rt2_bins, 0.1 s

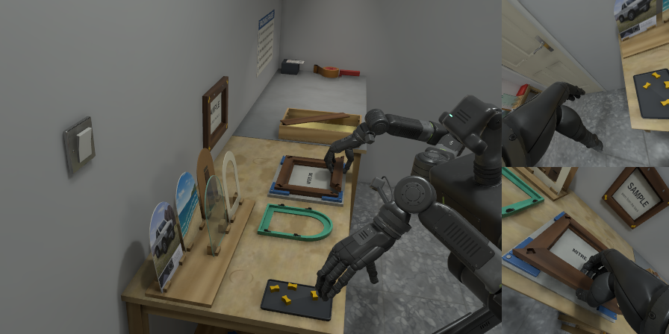R 228 -527 63, 2 -3 -100, 88 -48 3, 29, tips 14 24 124, 22 67 126, 4 67 125, -13 68 122, -28 64 109. L 563 200 194, 0 0 -100, -100 0 0, 96, tips 15 12 123, 21 -106 124, 4 -106 125, -13 -107 122, -28 -104 102. Base. Camera 968 862 804, -26 -86 -43, -96 27 3

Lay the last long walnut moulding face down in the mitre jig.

0 129 128 125 128 128 128 219 128 128 128 128 128 128 128 128 128 128 128 128 128 128 128 128 128 128 128 128 128 0 128 128 128 128 128 128 128 128 128 128 128 128 128 128 128 128 128 128
